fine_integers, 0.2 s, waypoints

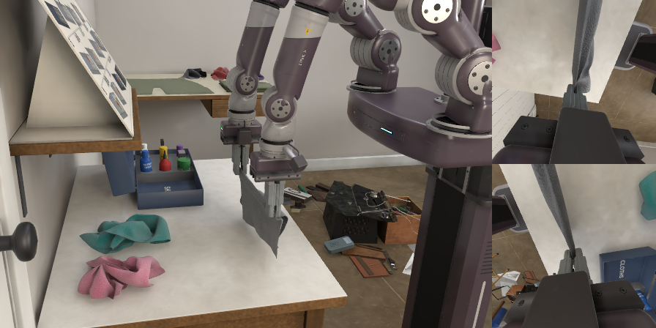R 433 -130 142, 0 0 -100, 100 0 0, 9. L 417 115 143, 0 0 -100, -100 -1 0, 4. Base. Camera 694 976 574, -23 -91 -35, -97 23 3
43294,-12962,14189,-22199,-22183,-43,869,41698,11483,14293,22272,-22098,-26,370,0,0,0

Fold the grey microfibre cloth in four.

44582,-13081,12100,-22267,-22187,-133,581,42910,11564,12207,22320,-22130,-42,607,7,-3,-1
